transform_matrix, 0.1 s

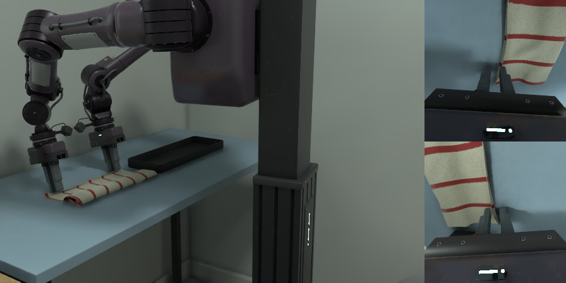R 476 -127 20, -25 4 -97, 95 -16 -26, 16. L 513 90 19, -25 5 -97, -95 16 26, 16. Base. Camera -403 1057 461, 40 -88 -24, -91 -42 -1
right matrix: 0.167 0.953 -0.253 0.476 0.986 -0.161 0.043 -0.127 0.001 -0.257 -0.966 0.020; gripper: 0.016
left matrix: -0.169 -0.952 -0.253 0.513 -0.986 0.163 0.045 0.090 -0.002 0.257 -0.966 0.019; gripper: 0.016
base: 0.000 0.000 0.000

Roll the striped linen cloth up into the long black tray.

right matrix: 0.167 0.953 -0.253 0.478 0.986 -0.161 0.044 -0.128 0.001 -0.257 -0.966 0.029
left matrix: -0.169 -0.952 -0.253 0.514 -0.986 0.163 0.046 0.090 -0.002 0.258 -0.966 0.028
